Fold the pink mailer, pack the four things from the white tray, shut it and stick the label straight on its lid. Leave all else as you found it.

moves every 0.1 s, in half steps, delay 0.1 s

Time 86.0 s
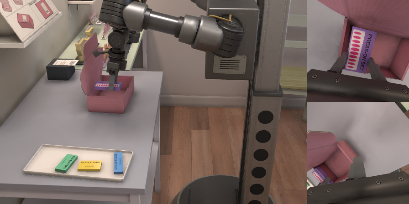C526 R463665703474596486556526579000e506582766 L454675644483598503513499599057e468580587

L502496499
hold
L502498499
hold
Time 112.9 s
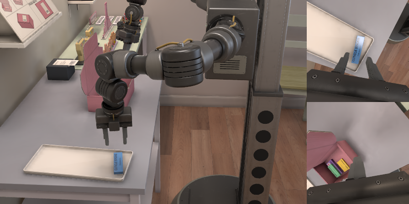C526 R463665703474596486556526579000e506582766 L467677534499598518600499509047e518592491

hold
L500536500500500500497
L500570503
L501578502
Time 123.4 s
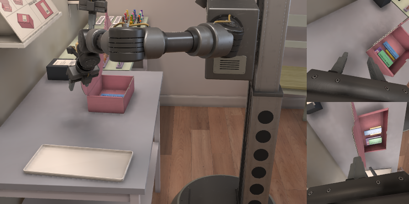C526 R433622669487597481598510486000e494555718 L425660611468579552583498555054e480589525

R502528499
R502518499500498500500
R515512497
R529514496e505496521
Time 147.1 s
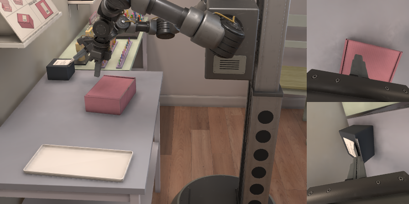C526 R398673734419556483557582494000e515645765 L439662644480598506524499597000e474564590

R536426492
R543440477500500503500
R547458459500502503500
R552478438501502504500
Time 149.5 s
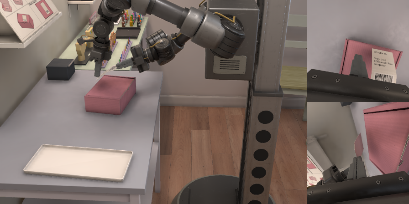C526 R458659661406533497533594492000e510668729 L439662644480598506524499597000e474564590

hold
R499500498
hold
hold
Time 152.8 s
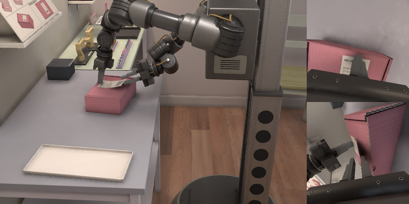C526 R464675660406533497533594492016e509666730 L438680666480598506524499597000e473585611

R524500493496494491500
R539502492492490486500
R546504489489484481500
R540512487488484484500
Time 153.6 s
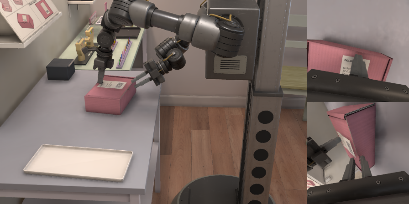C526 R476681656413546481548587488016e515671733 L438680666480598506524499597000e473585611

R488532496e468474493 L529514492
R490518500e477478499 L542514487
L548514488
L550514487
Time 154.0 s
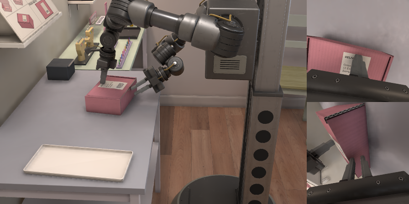C526 R475686655413545481548587488016e511667732 L443680665478597506524499597000e473583608

L548514488
L548514488
L550512487
L552512487
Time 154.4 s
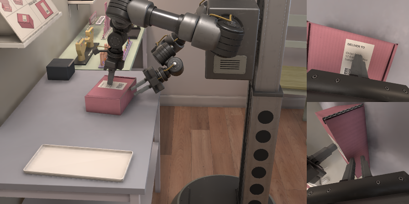C526 R475687655413546481548587488015e511667732 L451680663478597506524499597000e472581606

L548512488
L548512488
L548512488
L537510491
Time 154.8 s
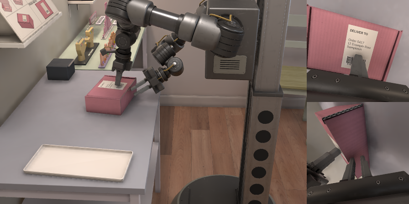C526 R475687655413546481549587488015e511667732 L460680661478597506524499597000e472581605

hold
hold
L506510498
R497500500500500500534 L506508498
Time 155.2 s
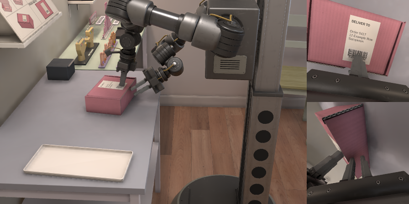C526 R475687655413546481549587488015e511667732 L463681660478597506524499597000e472580604

R510492497499500491500 L506490498
R525482497497500482500 L503466498498500497540
R527476507494500477500e586558525 L495448486499500498540e508454480
R519472516493500476500e587550526 L489446471500500500540
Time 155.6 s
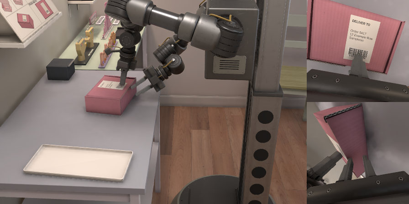C526 R478684655419555480558580486048e522676735 L463675659480598505524500597007e473576603

R507470520494500477500e585548513 L481450457500500500540
R501470522494500477500e578548486 L478456449500500500540
R501470526494500477500e561542464 L474456443500500500540
R504470529494500477500e532530448 L472452436500500500529
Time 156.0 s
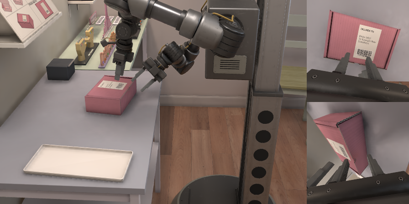C526 R479679659429567478570569483049e539686732 L460666650480598506524500597058e473567591

R505470528494500475500e502518444 L471448432
R504480519493500480500e491506463 L480462451
R502492506e492500486 L492484479
L499500498499500498500
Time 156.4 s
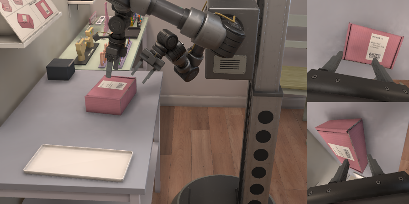C526 R480674663440575474580557481049e539689724 L455657638480598506524499597080e474562580

hold
hold
hold
hold
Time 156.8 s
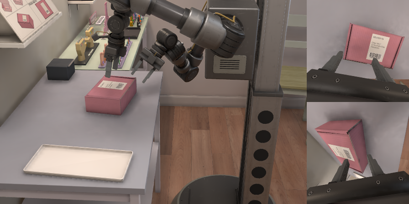C526 R480674664439575474580557480049e539688724 L455657639480598506524499597080e474562580

L500500500
L500500500
L499500498
hold
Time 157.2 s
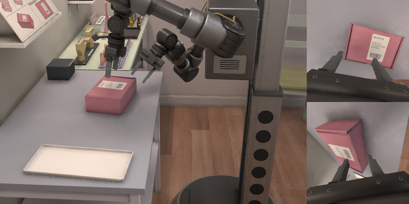C526 R480674664439575474580557480049e539688724 L455657639480598505524499597080e474562580

hold
hold
hold
hold
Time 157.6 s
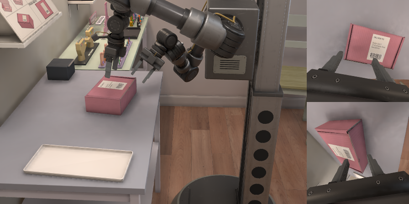C526 R480674664439575474580557480049e539688724 L454657638480598505524499597080e474562580

hold
hold
hold
hold
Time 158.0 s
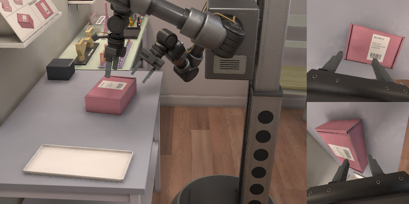C526 R480674664439575474580557480049e539688724 L454657638480598506524499597080e474562580

hold
hold
hold
hold
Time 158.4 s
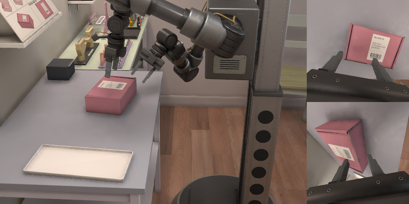C526 R480675664439575474580557480049e539688724 L454657638480598505524499597080e474562580

done
